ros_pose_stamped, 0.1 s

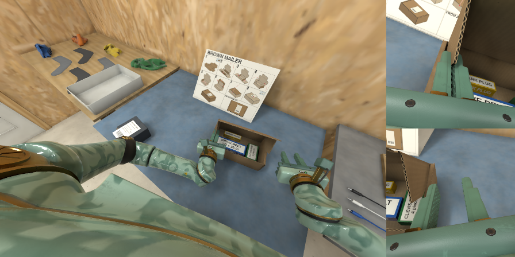R 445 -226 162, 91 1 -41, 10 -97 21, 30. L 484 54 108, 99 3 -11, 4 -100 8, 2. Base. Camera 129 27 600, 55 22 -80, 37 -93 0
right_pose: {position: {x: 0.4455, y: -0.2263, z: 0.1619}, orientation: {x: 0.835, y: 0.099, z: 0.538, w: 0.059}}
right_gripper: {position: 0.0301}
left_pose: {position: {x: 0.4844, y: 0.0541, z: 0.1080}, orientation: {x: 0.744, y: 0.040, z: 0.667, w: 0.015}}
left_gripper: {position: 0.0020}
base: {forward: 0.0000, left: 0.0000, turn_left: 0.000}

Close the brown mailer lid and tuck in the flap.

right_pose: {position: {x: 0.4589, y: -0.2299, z: 0.1904}, orientation: {x: 0.859, y: 0.150, z: 0.483, w: 0.079}}
left_pose: {position: {x: 0.4843, y: 0.0543, z: 0.1083}, orientation: {x: 0.741, y: 0.041, z: 0.670, w: 0.015}}
left_gripper: {position: 0.0000}
